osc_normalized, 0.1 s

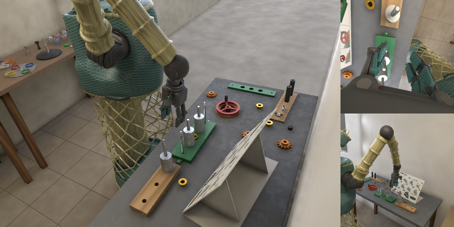R 497 -341 229, -18 3 -98, -98 10 19, 57. Base. Camera 982 -1028 862, -47 65 -59, 85 52 -10

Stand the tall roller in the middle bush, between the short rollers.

[0.014, -0.102, 0.057, -0.005, -0.055, -0.036, -0.02, 0.000, 0.000, 0.000]
